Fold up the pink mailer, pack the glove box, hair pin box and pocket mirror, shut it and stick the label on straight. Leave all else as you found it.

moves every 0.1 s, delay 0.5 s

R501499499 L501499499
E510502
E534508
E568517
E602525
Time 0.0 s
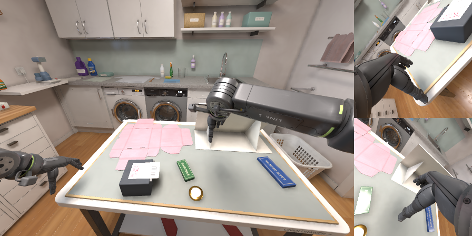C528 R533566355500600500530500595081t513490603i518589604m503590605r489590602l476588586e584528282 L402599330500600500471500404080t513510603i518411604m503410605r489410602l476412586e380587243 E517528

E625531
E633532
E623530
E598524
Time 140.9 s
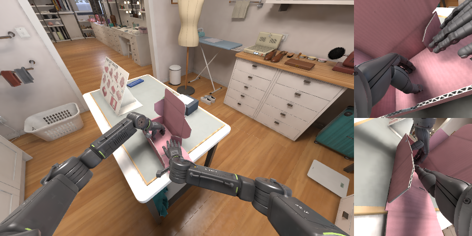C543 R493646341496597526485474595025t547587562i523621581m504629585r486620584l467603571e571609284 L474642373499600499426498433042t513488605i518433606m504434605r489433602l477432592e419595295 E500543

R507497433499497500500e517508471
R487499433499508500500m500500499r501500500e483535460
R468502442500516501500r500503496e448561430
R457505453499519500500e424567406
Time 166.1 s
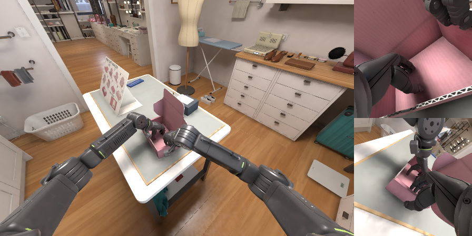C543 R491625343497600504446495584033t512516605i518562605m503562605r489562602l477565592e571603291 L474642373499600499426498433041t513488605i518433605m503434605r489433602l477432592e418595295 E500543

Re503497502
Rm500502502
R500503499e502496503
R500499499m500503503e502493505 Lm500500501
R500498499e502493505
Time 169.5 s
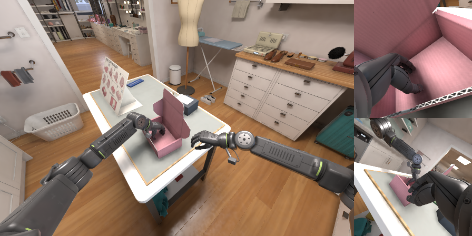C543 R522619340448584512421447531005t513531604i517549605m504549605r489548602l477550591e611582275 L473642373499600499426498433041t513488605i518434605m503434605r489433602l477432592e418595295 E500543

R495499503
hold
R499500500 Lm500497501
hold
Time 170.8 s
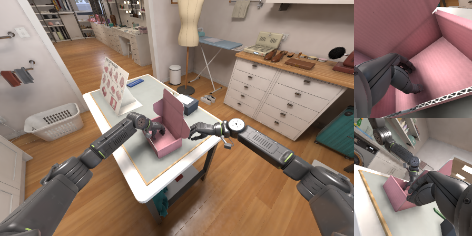C543 R517619351440580506422441520004t513531604i517548605m504548605r489548602l477550591e598593282 L473642372499600499426498433041t513488605i518434605m503434605r489433602l477432592e418595295 E500543

R480498491498523498500
R478497492498523499500i501503501 Li500502501
R476495494499523500500
R475494496499524500500i501504501 Lm500497501
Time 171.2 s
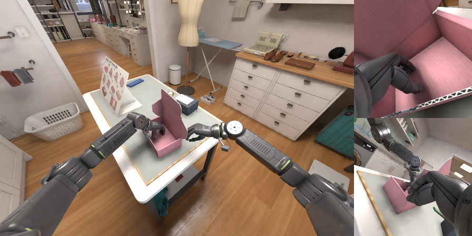C543 R513619348442581510423442527003t513531604i517546605m504548605r489548602l477550591e599596278 L473642372499600499426498433041t513488605i518434605m503434605r489433602l477432592e418595295 E500543

R476493501498525499500i500504501 Li500502500
R479494506497527497500
R480495510496527497500
R481497513497528497500i500499500m499504501 Li501501500m499499501
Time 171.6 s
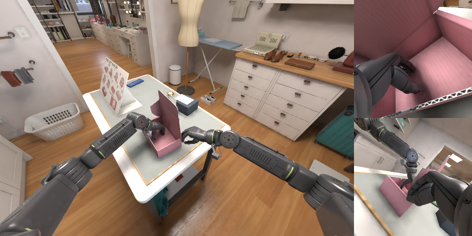C543 R507619346449583521430445546003t513531604i518545605m504548605r489548602l477550591e602592278 L473642373499600499426498433041t513488605i518434606m504433605r489433602l477432592e418595295 E500543

R482498516497527498500
R483499518497527498500i500498499m499504501
R485500520497527498500 Lm499500501
R488501522497527498500m500502501e447512505
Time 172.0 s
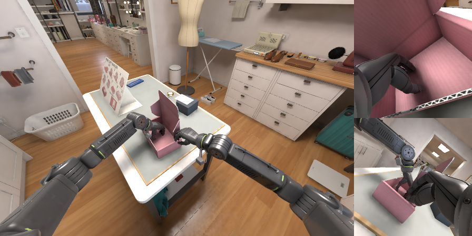C543 R500617346456584531444447563004t513531604i518550606m504545605r489548602l477550591e589608274 L473642373499600499426498433042t513488605i517434606m504432605r489433602l477432592e418595295 E500543

R491502523497526497500m501499500r500502501e455503511
R495502523497526497500e462498515 Li500500499
R498502523497526498500r500503501l500500501e464496514 Lm500501500
R501502521498526498500
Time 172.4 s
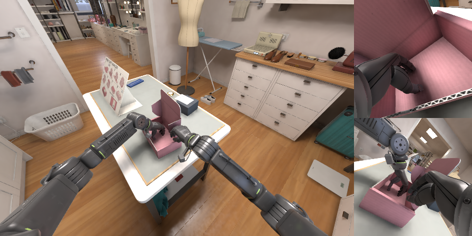C543 R494616351468586539463450579004t513531604i518548605m503549605r489547601l477550591e571617273 L473642373499600499426498433041t513488605i518435606m503432605r489433602l477432592e418595295 E500543

R502502519498525498500l500501501
R504503516497525498500r500502501 Lm500502501
R506502514497523498500e473491512 Li500499501
R510502513498520498500l499502500e483490514
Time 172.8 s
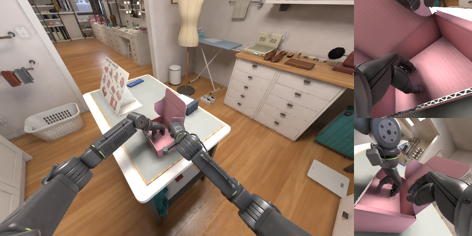C543 R492616359481588544486453587004t513531604i518547605m504548606r490547602l477549591e558618276 L474642373499600499426498433041t513488605i518435605m503432605r489433602l477432592e418595295 E500543

R511502511499515499500e494490514 Lm500503502
R509501508l498502500
Rl498502500 Li499499500m500504501
hold
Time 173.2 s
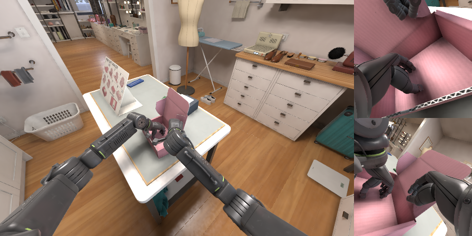C543 R494617365495589545510455589004t513531604i518547605m504548606r490549602l478548592e547616279 L474642373499600499426498433042t513488605i518435605m503432605r489433602l477432592e419595295 E500543

Rr499503501
Rl498503501 Lm500505501
R502501500 Li501500500
R498500496500495500500l497503501 Lm499505500
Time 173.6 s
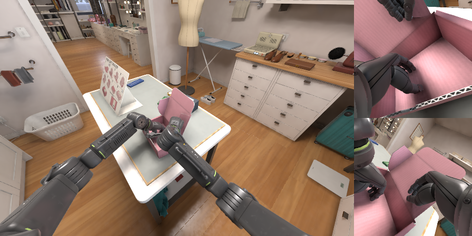C543 R496617368503590544524456587004t513531604i518547605m504548606r490547602l478549591e545614282 L474642373499600499426499433042t513488605i518434606m504432606r489433602l477432592e419595295 E500543

R493499490501488500500r499504501
R490498485501481501500
R489498482501478501500r499502500 Lm500505500
R491498479501477502500r500499500l498501501
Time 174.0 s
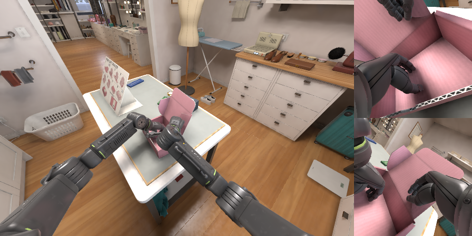C543 R497617368504590544525456587004t513531604i518547605m504548606r490547602l478550591e545613282 L474642373499600499426499433042t513488605i517434605m504432606r489433602l477432592e419595295 E500543

R493498477501477502500r501498499
R498498474502476502500l499500500e538503491 Li499500500
R503497471502476501500r500498500
R509496465502476501500r500499500l501498499
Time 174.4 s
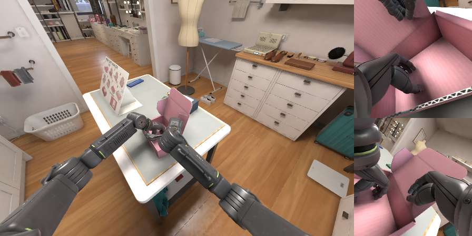C543 R494617364497589545511455589004t513531604i518547605m504548606r489550603l476551592e549615280 L474642373499600499426498433041t513488605i518434605m503434605r489433602l477432592e418595295 E500543

R514495459501477500500l502498499
R519495452500481498500
R523494446499486495500r500501500
R525493443498491492500e540496480 Lm501504500
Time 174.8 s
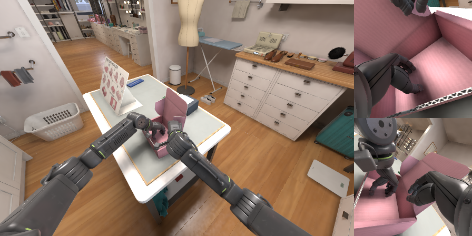C543 R492616357484588545490453588004t513531604i518547605m504548606r490548602l475551592e560617277 L474642372499600499426498433041t513488605i518434605m503434605r489433602l477432592e418595295 E500543

R525493442498494491500e535495481
R519495455498496492500e525495486
R512497472
Lm500501500
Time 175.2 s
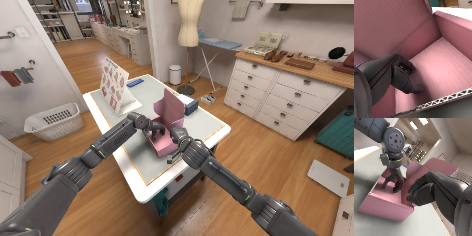C543 R497614343477588542471453583004t513531604i518547605m504548605r490547602l477550591e575616271 L474642372499600499426498433041t513488605i518434605m503434605r489433602l477432592e418595295 E500543

Lm500500501
Lm500499501
Li500501501
R506500498499498499500 L498497499t500495499i500504500m500503500r500505500l500503500
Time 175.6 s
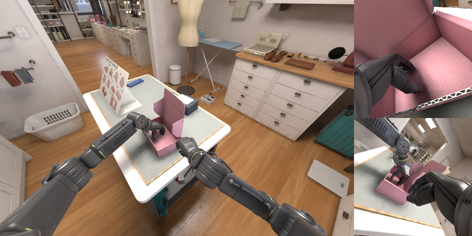C543 R504613329482590540464457582004t513531605i518547605m504548605r490548602l477549591e584615266 L473642373499600499426498433040t513488605i517433605m504437605r489433602l477432592e418595295 E500543

R522499496496495498500 L498478499t500495500i500505500l500504500
R540498494494491496500 L498458497499501501500t500495500l500504500
R552497492492489495500 L497441493501504499500t500498500i500501500r500502500l500503500
R557497490492488494500 L495442486502509498500t501488497i500506499m500503499
R558497489491487494500 L490457479503514495500t500499500i500501500m500499500
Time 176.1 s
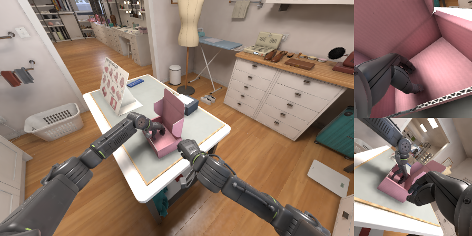C543 R504613327483591539463458582004t513531605i518547605m504548605r490548602l477549591e585615266 L474642373499600499426498433040t513488605i517434605m504437605r489434602l477432592e418595295 E500543

R557497489491487493500 L486473474503519494500m500499500
R557497489490487493500 L484487472504521492500t499505501e473499482
R557497489490487493500 L483495471504522492500
R558497489490488494500 L483500470504522492500
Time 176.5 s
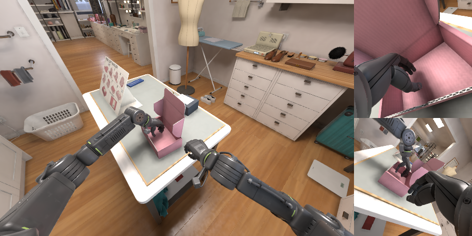C543 R516612325483593531454464581004t513531605i518547605m504548605r490548602l477549591e601604262 L473630371498600499424498435030t513482605i517438605m504440605r489439602l477437592e414591295 E500543

R552497491492489495500 L485501473504520493500
R535498494 L490501481
R518498497 L494501490501507497500
hold
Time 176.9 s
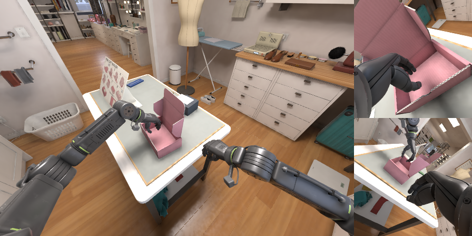C543 R534612321487597520440476576004t513531605i518547605m504548605r490548602l477549591e619583254 L469621364505600502413505450029t513481604i517439605m504440605r489439602l477437592e405590290 E500543

hold
hold
hold
hold
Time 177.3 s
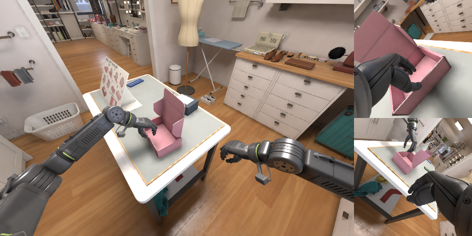C543 R549611318490599511431485571004t513531605i518547605m504548605r490548602l477549591e626566248 L465621357512599505406513468030t512482604i517439605m504439605r489439602l477437592e400591286 E500543

L500499499
R500500498
hold
hold
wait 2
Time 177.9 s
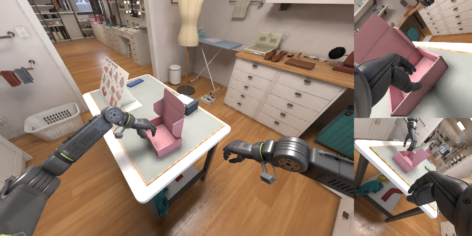C543 R550611318490599510431486571004t513531605i518547605m504548605r490548602l477549591e626566248 L465621356513599504406514470030t512482604i517439605m504439605r489439602l477437592e400591286 E500543

L500511499
L500523499
L500533499
L500534499
L500526498
hold
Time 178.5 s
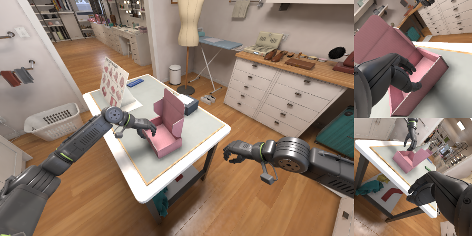C543 R550611318490599510431486571004t513531605i518547605m504548605r490548602l477549591e626565248 L465621356513599504406514470030t512482604i517439605m504439605r489439602l477437592e401591286 E500543

hold
L499501499
hold
hold
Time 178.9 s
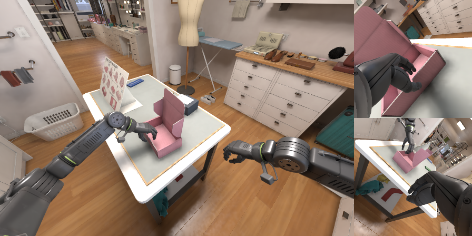C543 R550611318490599510431486571004t513531605i518547605m504548605r490548602l477549591e626565248 L465631356513599504406514470030t512482604i517439605m504439605r489439602l477437592e402595284 E500543

Lt500495500i500505500m500504500r500505500l500504500
hold
Lt500495500i500505500m500504500r500506500l500504500
Lt500496500i500505500m500504500r500506500l500505500
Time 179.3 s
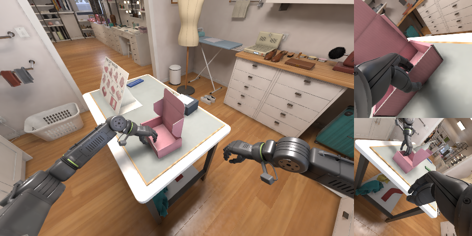C543 R550611318490599510431486571004t513531605i518547605m504548605r490548602l477549591e626565248 L465633356513599504406514470030t512482604i517439605m504439605r489439602l477437592e403595284 E500543

Lt500496500i500505500m500504500r500506500l500505500
Lt500496500i500505500m500504500r500506500l500505500
Lt500496500i500505500m500504500r500506500l500506500
Lt500496500i500505500m500504500r500506500l500506500
Lt500496500i500506500m500504500r500506500l500506500
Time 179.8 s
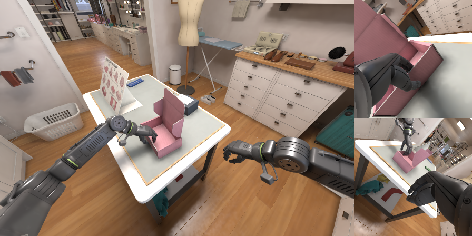C543 R550611318490599510431486571004t513531605i518547605m504548605r490548602l477549591e626565248 L465633356513599504406514470020t513476604i517444605m504444605r489445602l477441592e403595284 E500543

Lt500496500i500503500m500504500l500506500
Lt500495500i500500499m500505500l500505500
Lt500495500m500505500
Lt500500499m500505500
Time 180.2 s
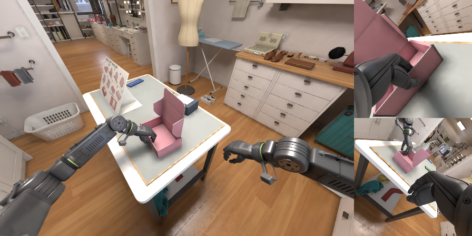C543 R550611318490599510431486571004t513531605i518547605m504548605r490548602l477549591e626565248 L465633356513599504406514470009t513472604i517451606m504449605r489452603l477449592e403595284 E500543

Lt500493497i500506498m500500499r500502500l500502500
Lt502480491i499514495m500503497
Lt504468483i499519492m500507495
Lt504468481i499520491m500508496
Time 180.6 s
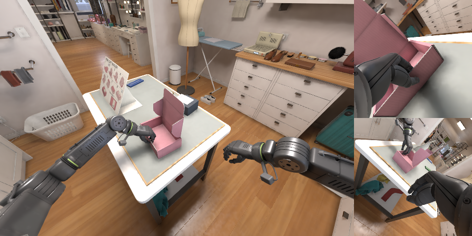C543 R550611318490599510431486571004t513531605i518547605m504548605r490548602l477549591e626565248 L465633356513599504406514470002t513468605i517452606m504454605r489457603l477455592e402595284 E500543

Li500521490m501508496r501504498
Lm501509495r501505497
Lt503471482i499522489
Lr501505497
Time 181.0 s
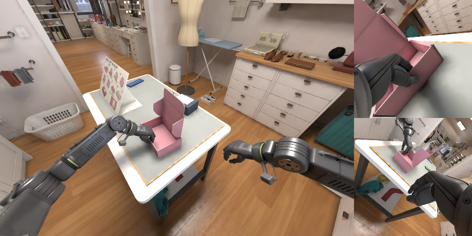C543 R550611318490599510431486571004t513531605i518547605m504548605r490548602l477549591e626565248 L465633356513599504406514470000t513465604i517453605m504456604r489459603l477457592e403595284 E500543

hold
hold
hold
hold
L499499500
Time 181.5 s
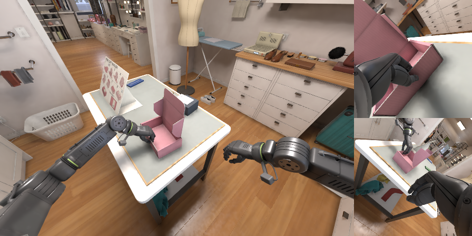C543 R550611318490599510431486571004t513531605i518547605m504548605r490548602l477549591e626565248 L465633356513599504406514470000t514464603i517453606m503456604r489459602l477458592e403595284 E500543

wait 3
L504498499500492500500
L508496499500484500500
L512496499500478500500
L513496500500476500500t502471482r502506497
L514498501500475500500
L515499502501475500500
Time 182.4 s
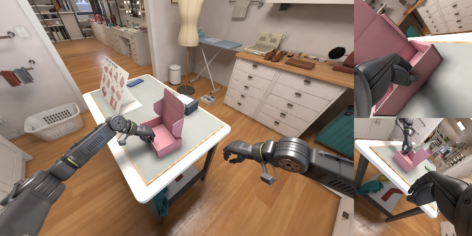C543 R550611318490599510431486571004t513531605i518547605m504548605r490548602l477549591e626565248 L465633356513599504406514470000t514464603i517453606m503456604r489459602l477458592e403595284 E500543

L516499503501475500500
L516499504501475499500
L516499505501474499500
L516499506501474500500
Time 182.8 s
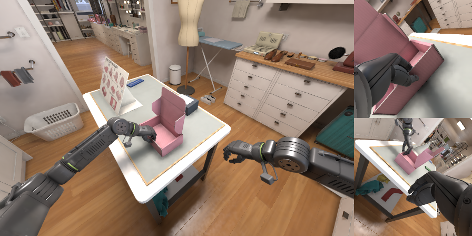C543 R550611318490599510431486571004t513531605i518547605m504548605r490548602l477549591e626565248 L468633357511599506415513449000t514464604i517454605m503456604r490459602l477458592e402596282 E500543

L515498507501474500500
L515499508500474500500
L515498510501474500500
L515499511501474500500t501471483r500505497
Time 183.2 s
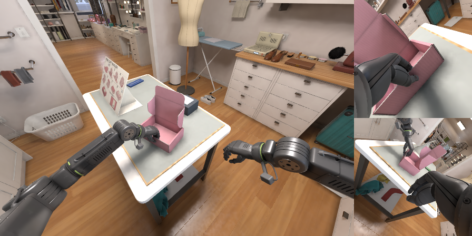C543 R550611318490599510431486571004t513531605i518547605m504548605r490548602l477549591e626565248 L473633358509599510432513428000t514464603i517454605m503456604r490459602l477458592e405600281 E500543

L515499512501475500500e534509511
L515499513500475500500
L515499514500475500500
L515499515500474501500
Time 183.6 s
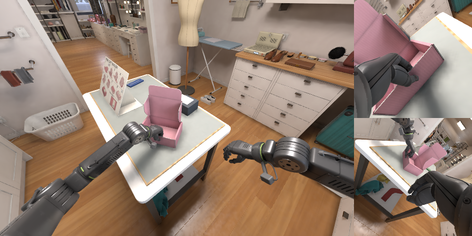C543 R550611318490599510431486571004t513531605i518547605m504548605r490548602l477549591e626565248 L478632361507599512455514412000t514464603i517454605m503456604r490459602l477458592e414605282 E500543

L514499516500474501500
L514498518501475501500e547500512
L513498519501475500500e566507500
R499499499 L511499519501475500500e576507494
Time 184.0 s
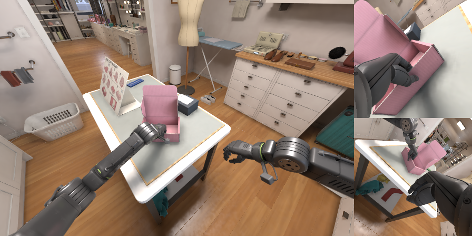C543 R550611318490599510431486571004t513531605i518547605m504548605r490548602l477549591e626565248 L483632365503599513481514403000t513464603i517454605m503456604r489459602l477458592e425608285 E500543

L510501518500474500500e578501494
L509503518499474501500e568489502
L509502519499474501500e558478510
L509501520499475501500e548469518
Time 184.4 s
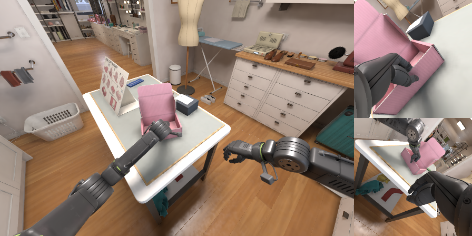C543 R550611318490599510431486571004t513531605i518547605m504548605r490548602l477549591e626565248 L487632371499599514509514401000t513464603i517454605m503456604r489459602l477458592e439609288 E500543

L509502521500475501500e539460524
L508503520500477501500e530453529
L505502514500483501500
L501501507
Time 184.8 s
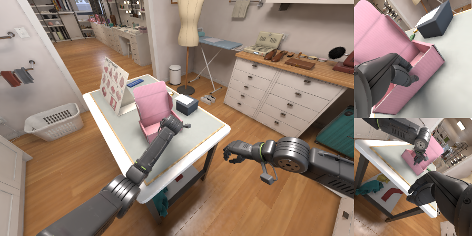C543 R550611318490599510431486571004t513531605i518547605m504548605r490548602l477549591e626565248 L490632377496599513536514408000t513464604i517454605m503456604r489459602l477458592e461608288 E500543

Lt500471483i499522488r502506497
hold
hold
L499499499
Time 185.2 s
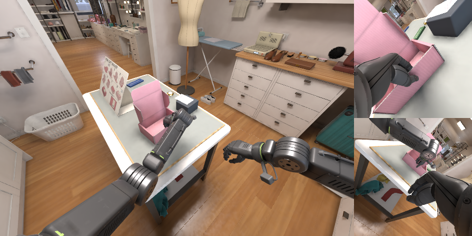C543 R550611318490599510431486571004t513531605i518547605m504548605r490548602l477549591e626565248 L493633384492599511559514421000t513464604i517454605m503456604r489459602l477458592e472595295 E500543

hold
Lt500484493i500511495m501504498r501503499
Lt501500500i500501500m500501500r500499500
Lt500501500i500499500m500499500l500499500
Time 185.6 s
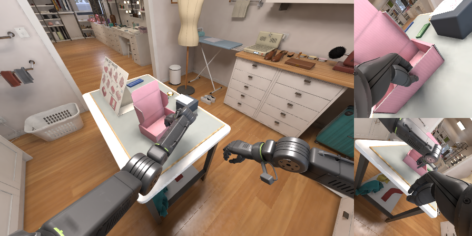C543 R550611318490599510431486571004t513531605i518547605m504548605r490548602l477549591e626565248 L493633385491599511564514424000t513464604i517454605m503456604r489459602l477458592e473593297 E500543

Lt499501500i499498500m500498500r500498500l500498500
Lt499501499m500497499r500498500l500497500
Lt499502500i500498500m500497500r500497500l500496500
Lt500509500i500492500m500492501r500487500l499488500
Lt500514500i500487500m500487501r500484500l499484500
Li500490500l500486500
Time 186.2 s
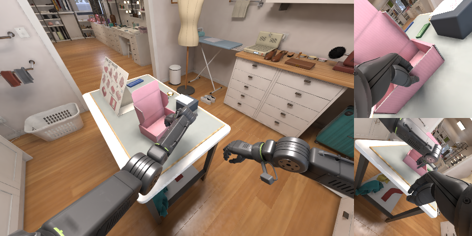C543 R550611318490599510431486571004t513531605i518547605m504548605r490548602l477549591e626565248 L493633386491599510563514424001t513467604i517452606m503455605r489457602l477457592e473593297 E500543

Lt500507500r500493500
Lm501497500
hold
hold
